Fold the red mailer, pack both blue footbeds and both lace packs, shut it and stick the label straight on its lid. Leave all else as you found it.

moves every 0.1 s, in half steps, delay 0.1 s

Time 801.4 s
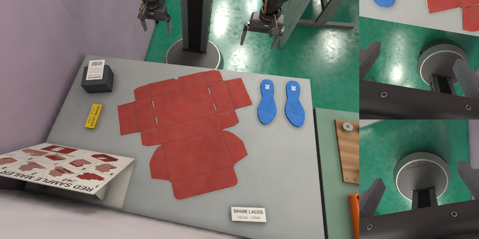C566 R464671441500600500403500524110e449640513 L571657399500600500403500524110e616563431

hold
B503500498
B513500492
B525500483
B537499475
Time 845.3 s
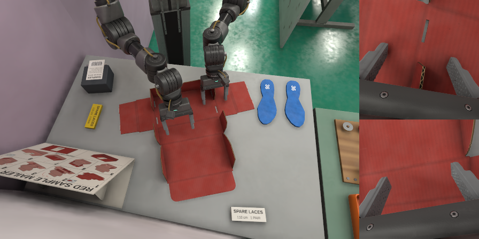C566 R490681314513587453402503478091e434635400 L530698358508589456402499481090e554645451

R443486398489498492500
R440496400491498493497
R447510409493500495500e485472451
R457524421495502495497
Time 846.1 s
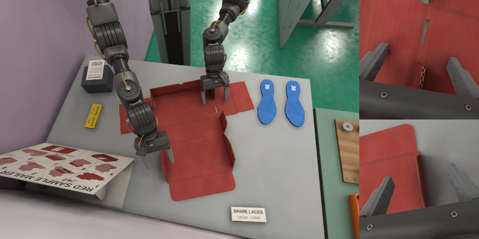C566 R473685282518582445402508480079e435623381 L530698358508589456402499481090e554645451

R506542489
R503516494502502502497
hold
R501504496500500500497
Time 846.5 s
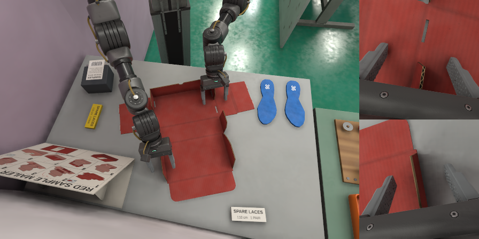C566 R474691281517582446402508483073e437620378 L530698358508589456402499481090e554645451

hold
R501506494500500500497
hold
R503504496502500500497
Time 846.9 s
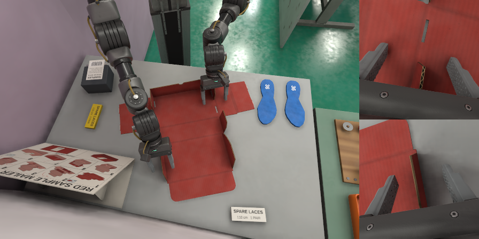C566 R473691281517582445402508483067e437620378 L530698358508589456402499481090e554645451

hold
R503504496500500500497
hold
R501506496500500500497
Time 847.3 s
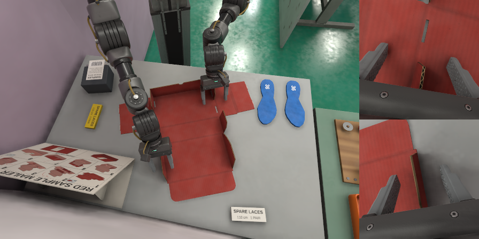C566 R474691281517582445402508483061e437620379 L530698358508589456402499481090e554645451

hold
R501504494502500500497
hold
R503504496500500500497
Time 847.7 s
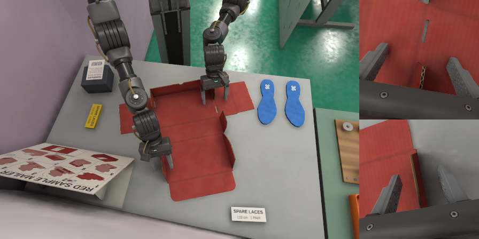C566 R474691281517582446402508483055e437620378 L530698358508589456402499481090e554645451

hold
R501506496500500500497
hold
R501504494502500500497
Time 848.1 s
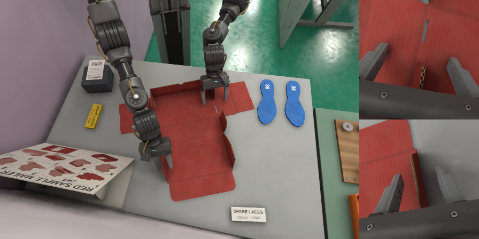C566 R474691281517582445402509483049e437620379 L530698358508589456402499481090e554645451

hold
R503504496500500500497
hold
R501504496502500500497
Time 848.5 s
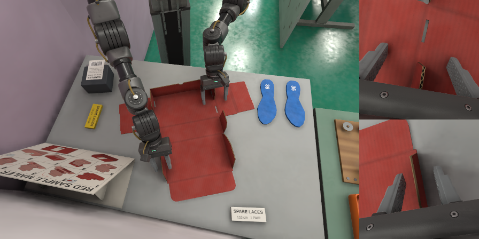C566 R474691281517582445402509483043e437620379 L530698358508589456402499481090e554645451

R501504494
R501504494500500500497
R503506496
R501506496500500502497
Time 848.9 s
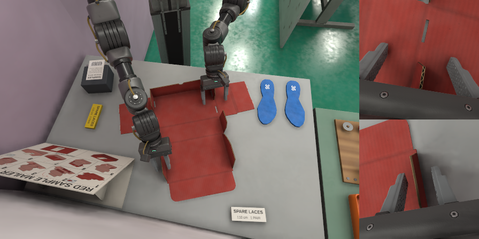C566 R474691281517582446402509483037e437620378 L530698358508589456402499481090e554645451

hold
R503504494502500500497
hold
R503504496500500500497
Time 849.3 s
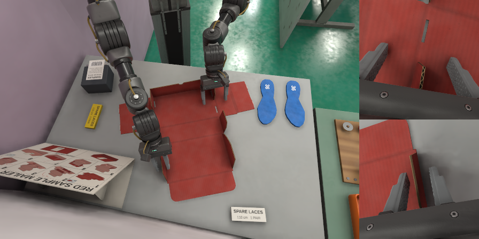C566 R474691281516582446402508483031e438620378 L530698358508589456402499481090e554645451

hold
R501504496500500500497
hold
R501504494502500500497
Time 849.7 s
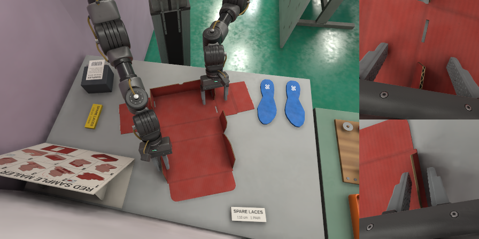C566 R474691281517582445402508483025e437620379 L530698358508589456402499481090e554645451

hold
R501506496500500500497
hold
R501506496500500500497
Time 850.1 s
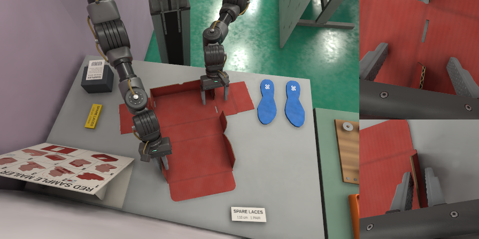C566 R473691281517582445402508483019e437620379 L530698358508589456402499481090e554645451

hold
R503504494502500500497
hold
R503504496500500500497
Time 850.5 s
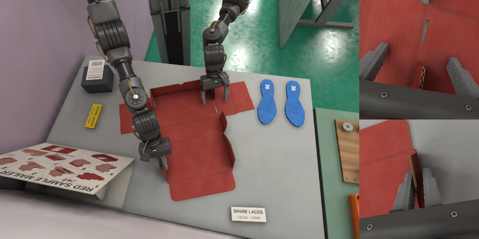C566 R473691281517582446402508483013e437620378 L530698358508589456402499481090e554645451

hold
R501504496502500500497
hold
R503504494500500500497
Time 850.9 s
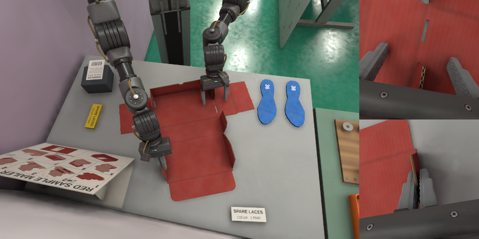C566 R473691281517582446402509483004e437620378 L530698358508589456402499481090e554645451

R503506496
hold
hold
R500492500498498498500
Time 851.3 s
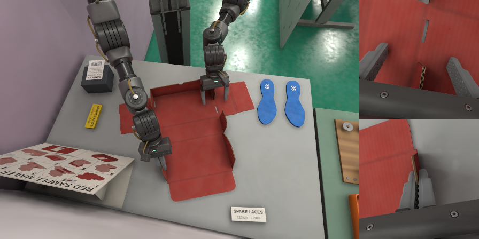C566 R474691281517582446402509483002e437620378 L530698358508589456402499481090e554644451

R499476504495498495507
R498454514493496493500
R496438526491494493500
R493426535489492490500
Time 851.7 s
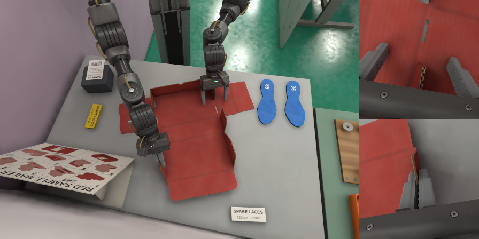C566 R473684283521578441403511481003e434626384 L530698358508589456402499481089e554645451

R491424545485490490500
R487424557483488491500
R483430570483488493500
R482438580481488495500
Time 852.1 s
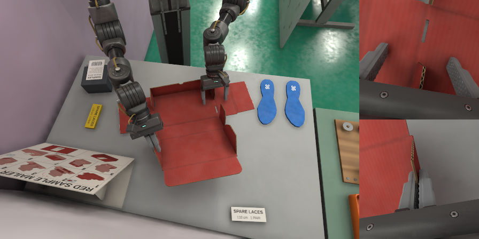C566 R471668295531569435405515471003e427636399 L530698358507590456402499481089e554645451

R481446588480490499500
R482458592480492501500 L502530498
R484472593481494503500
R484486589481496505500
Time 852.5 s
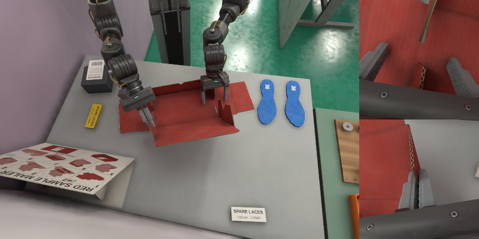C566 R466657314535558427407510463003e419643420 L529698357507589456402499481090e554645451

R486496581483496506500
R487502571487498504500
R489508557489498504500
R494510542491498503500
